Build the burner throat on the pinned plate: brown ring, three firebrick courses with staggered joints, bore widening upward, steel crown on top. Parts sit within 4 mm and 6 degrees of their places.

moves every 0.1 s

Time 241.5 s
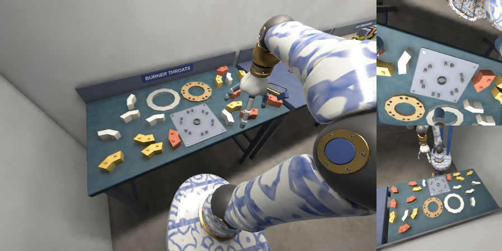C551 R553597348500600500403500477142t500418647i571541647m429541647e547534266

hold
B501497501
B504490503
B508481507
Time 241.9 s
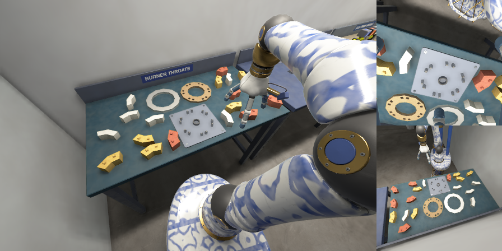C551 R553597348500600500403500477142t500418647i571541647m429541647e548534267

B512471511
B515462514
B519454516
B521448518
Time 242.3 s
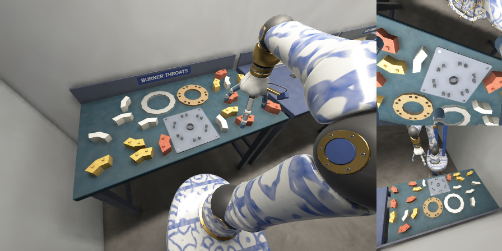C551 R553597348500600500403500478142t500418647i571541647m429541647e545534265

B524443520
B525440522
B526438523
B526438523
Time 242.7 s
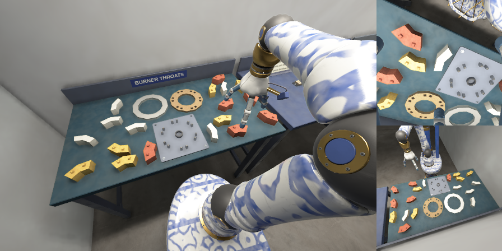C551 R553597348500600500403500477142t500418647i571541647m429541647e544534264

B525439522
B524442520
B522446519
B519453517
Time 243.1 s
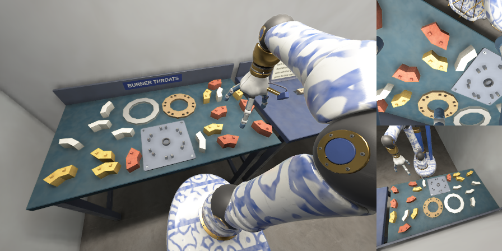C551 R553597348500600500403500478142t500418647i571541647m429541647e547534266

B516459515
B513468511
B510477508
B505487505
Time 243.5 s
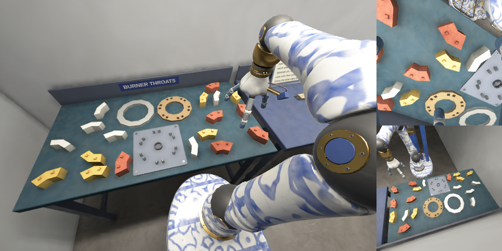C551 R553597347500600500403500478142t500418647i571541647m429541647e546534265

hold
hold
hold
hold
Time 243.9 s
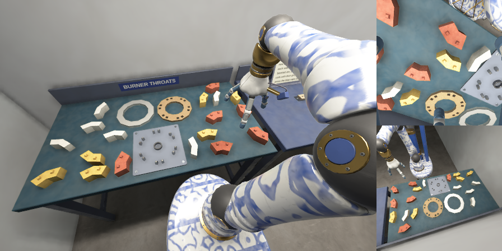C551 R553597348500600500403500478142t500418647i571541647m429541647e547534266

hold
hold
R495506503500502500500t500504500i496498500m504498500
R488512507500504500500t500510500i492495500m508495500
R478519513500506500500t500512500i490494500m510494500
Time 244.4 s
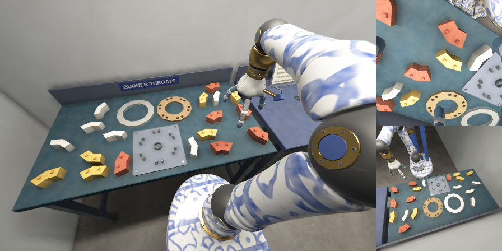C551 R551600349500600500402500480138t500423647i567538647m433538647e545534268

R469524519500509500500t500510500i491495500m509495500
R462526523500512500500t500507500i491495500m509495500
R458526525501513500500t500506500i491495500m509495500
R457526526501513500500t500505500i491495500m509495500
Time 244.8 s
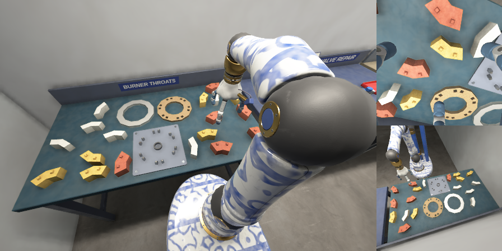C551 R535611358500600500400500496113t500434647i555532647m445532647e533533278

R457525526501513500500t500506500i491495500m509495500
R456525526501514501500t500507500i491495500m509495500
R456525526501514501500t500508500i491494500m509495500
R456525526501513501500t500508500i492495500m508495500
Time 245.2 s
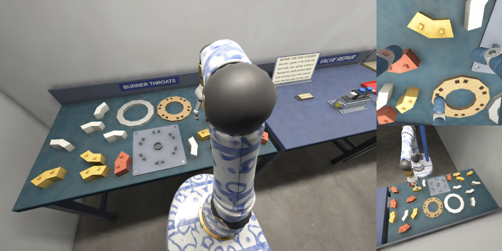C551 R517622369501600500401501517091t500443647i545526647m455526647e516536291

R457525526501513500500t500508500i496498500m504498500
R456526526501514500500t500508500i497499500m503498500e462521526
R457525526501513501500t500498500e464524524
R456525526501513501500t500506499i487493497m513493497
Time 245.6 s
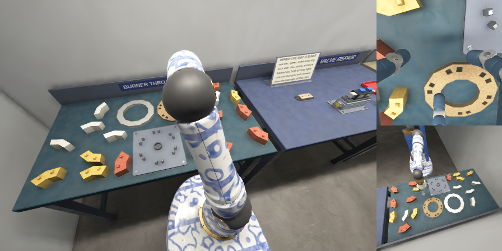C551 R498634380501600499407501536079t500451647i540523647m460523647e500546303

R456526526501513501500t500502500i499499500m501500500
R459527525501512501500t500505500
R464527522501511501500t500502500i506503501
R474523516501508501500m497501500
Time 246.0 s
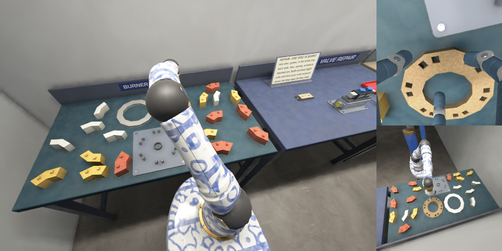C551 R481645390501600499415501552073t500454647i538522647m462522647e489558313

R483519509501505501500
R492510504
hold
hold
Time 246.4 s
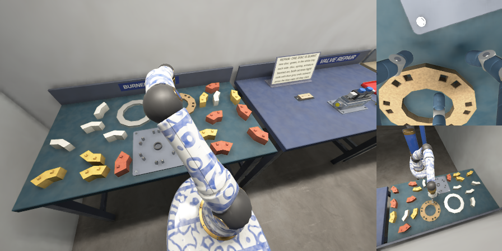C551 R476651393500600500417500556075t500455647i539523647m461522647e486562316

hold
hold
hold
R504500505
R510500512
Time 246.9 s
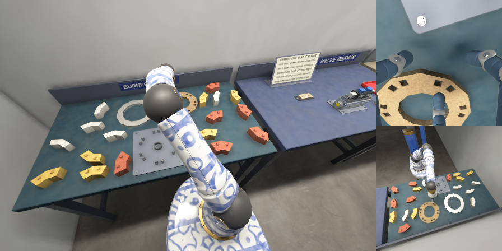C551 R477651393500600500417500556075t500455647i539523647m461522647e486563317

R517501520500501500500
R522501525
R519501522
R513501515
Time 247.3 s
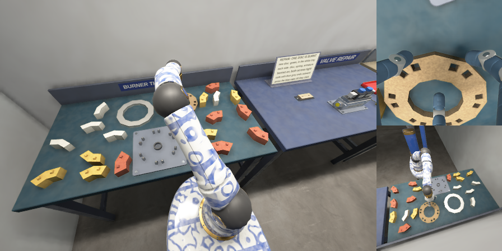C551 R485651402500600500418500557075t500455647i539523647m461522647e490567324

R506500507
R502500502
hold
hold
R500505501501500501500e497502500
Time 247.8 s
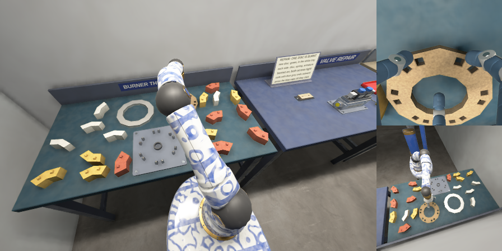C551 R486651404500600500418500557075t500455647i539523647m461522647e491568326

R500510501
R500514501
R500516500
R500517500
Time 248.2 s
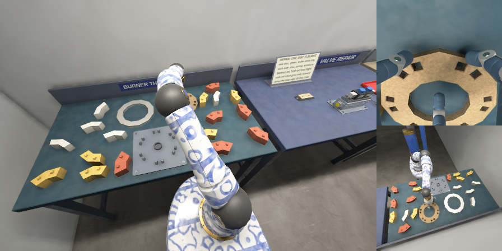C551 R486657405499600501418499557075t500455647i539523647m461522647e490570327

R500515500t500503500i497499500m503499500
R500510500t500505500i496497500m504498500
R500506500t500505500i496497500m504498500
R501504500t500505500i496497500m504497500
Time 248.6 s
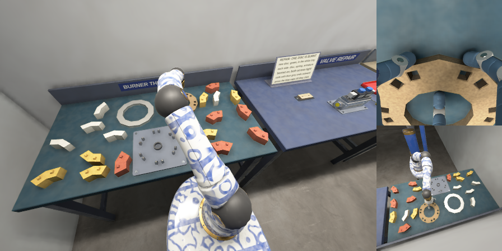C551 R486662405499600501418499557067t500459647i536521647m464521647e489572328

Rt500505500i495498500m504497500
Rt500505500i495498500m505497500
R500500500t500505500i495497500m505498500
Rt500505498i494496498m506497498
Rt500516495i480488492m520488492
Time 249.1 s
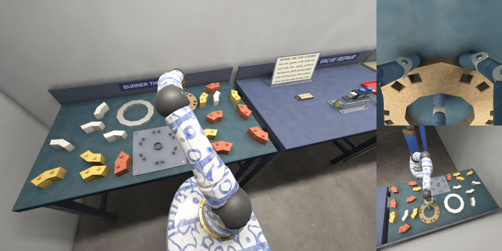C551 R486662405499600501418499557058t500464647i532518647m467519647e489572328

Rt500526490i468482484m533481484
Rt500529488i465482481m536478480
Ri468486484m536478480
Rt500525489i468488484m537477479
R500499499i468489484m536477480
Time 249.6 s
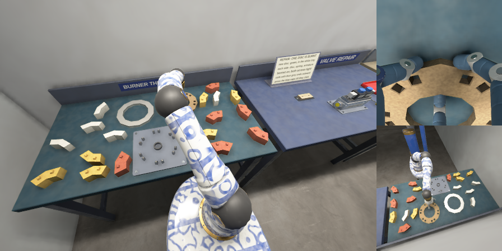C551 R486663405499600501418499557050t500468645i528513645m468519646e489572328

R500494499m535477481
R500488500
R500480500i468490485
R500476499
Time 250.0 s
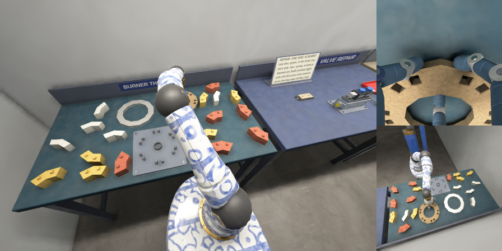C551 R487658405499600501418499557050t500469645i527514645m467519647e490570327

R499477494500499501500
R499480488500496501500
R497483475500492500500e497478476
R495485464501489500500e497472467
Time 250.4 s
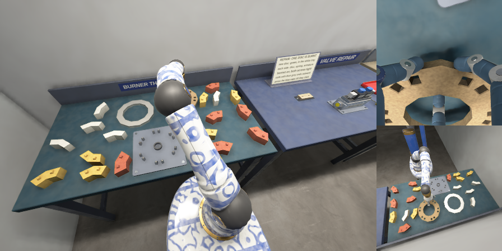C551 R486649399498600501414498552050t500469645i526515645m466519647e491563320

R495487457501487500500t500523490i469490485m537477479
R496488452501485500500
R495490451500484500500
R494491451500484500500
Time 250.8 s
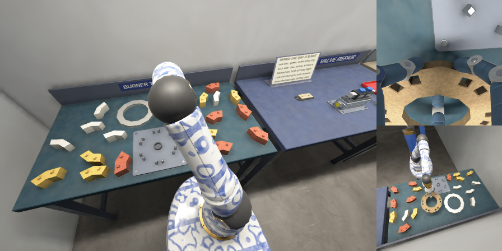C551 R484644379497600502405497532050t500469645i525516645m465518647e494549304

R494492451500485500500
R494492450501485500500
R494494451501484500500t499522491i472489486m539478479e525481466
R494496451500484500500
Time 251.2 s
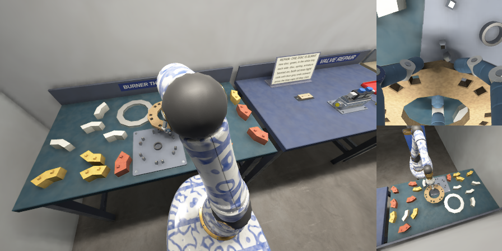C551 R481642361496600503401496513050t500469645i524516645m465518647e505539288

R494500451500485500500
R494503452500485500500
R494508455500486500500
R495512460501487500500
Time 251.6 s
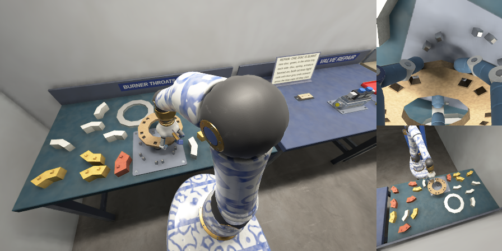C551 R478643337496600503401496487050t500469645i524516645m465518647e518534279

R496515471500491500500i472490487m540479479
R498516482500495500500
R499510492500497500500
hold
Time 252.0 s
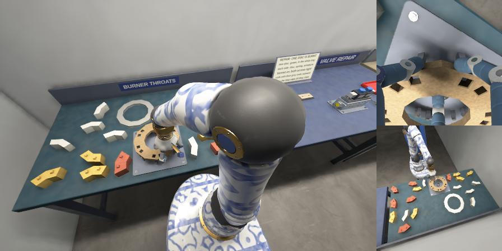C551 R478649328496600504403497477050t500469645i525516645m465518647e520533278

R500500500t499521492i473490487m540479478
hold
R500500500500500501500
R501500498500497501500
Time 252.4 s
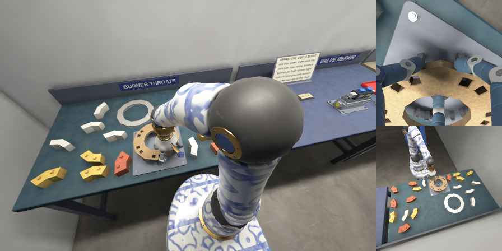C551 R477649328495600503403496477050t500470645i525516645m465519647e519534278

R502502496500495501500
R502508496t499521492i473491488
R501514499t499520492
R500513500t499520492i474491488
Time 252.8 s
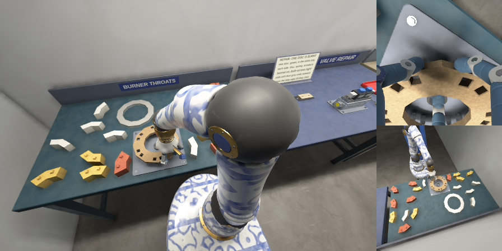C551 R478652327494600503404495473050t500470645i525516645m465519647e518534279

R500510500t499520492
R500510500t499520492
R500510500501499501500t499520492i474492488
R500510500t499520493
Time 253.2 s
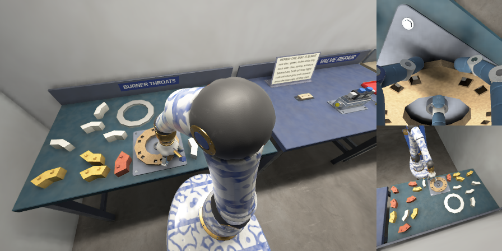C551 R478657327494600503404495472050t500469645i525516645m465519647e513535280

R500509500t499520493
R500506500t499520493
R500504500500500500500t499515494i481492492m532483485
R500503500t500505498i493498498m512494497
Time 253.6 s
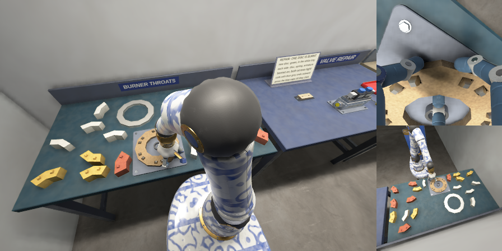C551 R478660327494600503404495472051t500469645i525516645m466519647e510536281

Rt500499500i500500501m499500500
R500502500t500498500i501500500m499500500
Rt500498500i501501500m499500500
Rt500497501i502501500m500501500
Rt500492502i507504501m497502500
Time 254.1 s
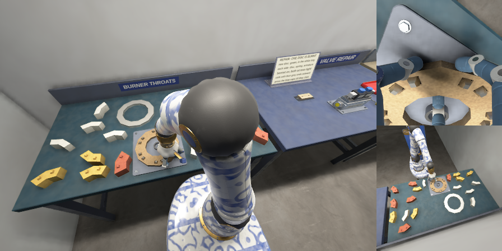C551 R478661327494600503404495472055t500468644i527516645m462520647e510536281

Rt500486502i514507501m494505499
Rt500483502i516508501
Rt500482502i515508501m498502500
Rt500484502i512506501m502499500
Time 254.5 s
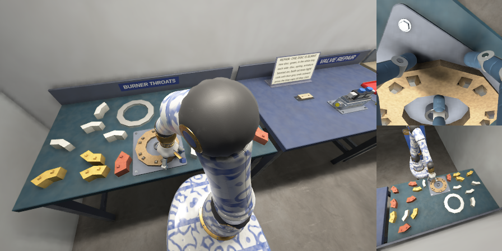C551 R478660327494600503404496472075t500458645i539523646m457524646e510536281

R500500499t500487502m504498500
R500494499t500495501i502501501m502499500
R500486500t500511499i486492499m510495499
R499478500t500526495i472484494m522488494
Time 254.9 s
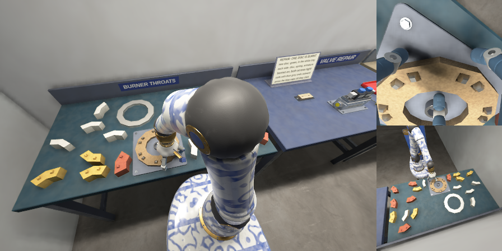C551 R478657327494600503404495472079t500451647i543524647m461522646e513535280

R491477499499502500500t500533491i462478486m533481487
R480481497499503499500t500494501i505503501m493504501
R466487495499505499500i518511505
R455491494499506499500e472506496
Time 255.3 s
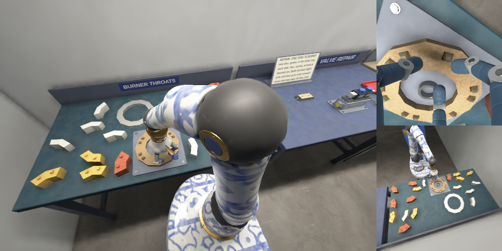C551 R469649326495600503403496476053t500462646i528516645m471517645e515534278

R448494494499507499500e463509495
R445496493499508499500e461512495
R446497493499508499500
R445497493499507500500
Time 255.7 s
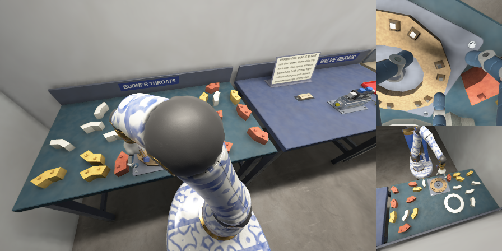C551 R447647323498600501401498488074t500455647i539523647m462522646e498539276

R447498493499507500500
R452499494499507500500
R461499495500505500500
R474499497500503500500
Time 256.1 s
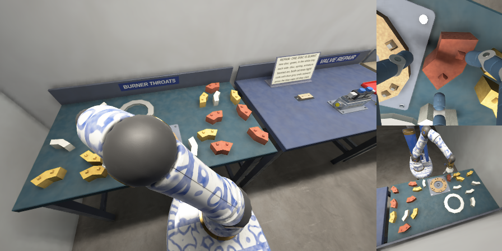C551 R426647320500600501400500497074t500455647i539523647m461522646e484547276

R486499499500502501500
R496500500
hold
hold
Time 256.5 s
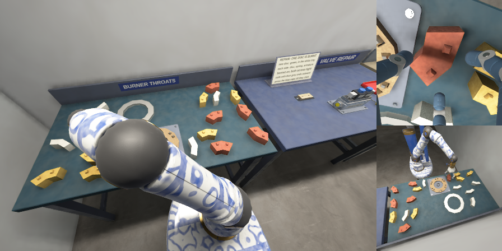C551 R422646319499600500400499499074t500455647i539523647m461522646e482548276

hold
R500504500499500500500
R500508499i500499500e494504499
R500513500t500504499i495497499m505497499
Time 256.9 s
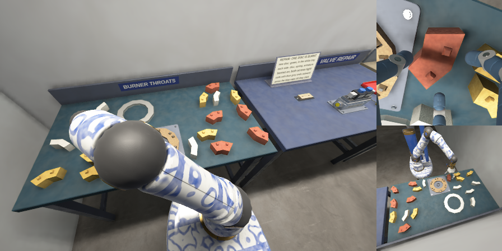C551 R422649319499600500400499499074t500455647i539522647m462522646e481549276

R500516500t500502500i498499500m502499500
R500517500t500505500i496498500m504497500
R500516500t500504501i496498501m503498501
R500512500t500505500m504498500
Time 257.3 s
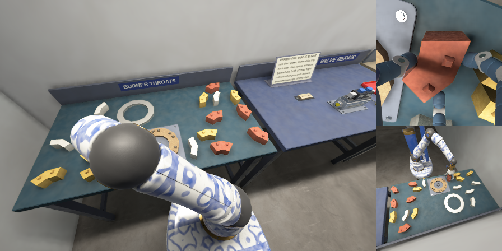C551 R422656319499600500400499499063t500460647i534520647m466520646e478551276

R500507500t500505500i496497500m504498500
R500503500t500505500i495497500m504498500
Rt500499500i499499499m504498500
Rt500504499i495497498m504497499
Rt500512497i486491495m512492496
R501499500t500519494i478487492m520488492
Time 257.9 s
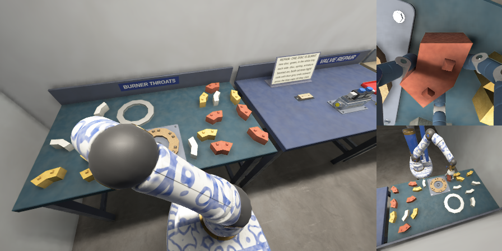C551 R422657319499600500400499499056t500463646i531518646m470518646e477552276

R501494500t500520493i477486491m521487491
R500488500i479486491
R501482501500499500500t500520494i483485492m516486493
R504478505500498500500
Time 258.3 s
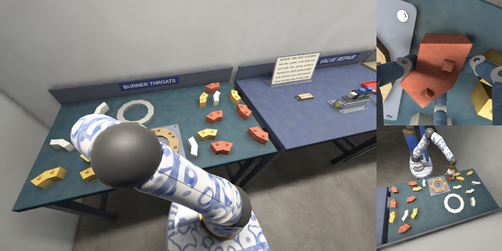C551 R422654319499600500400499499051t500464646i527518646m473518645e480550276

R511477515500495499500t500519494i483484492
R518477524500492498500
R525478533500490498500
R527478537500488498500i484484492m515485493e511495513
